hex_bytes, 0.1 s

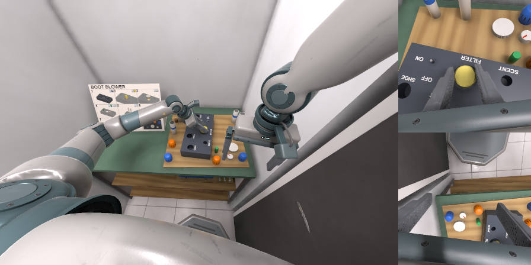R 150 381 193, 0 100 0, -97 0 26, 128. L 33 602 521, 57 81 15, 26 0 -97, 41. Camera 708, 0 78 63, 100 0 0

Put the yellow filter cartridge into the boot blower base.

800800800800800800000800800800800800800B4A
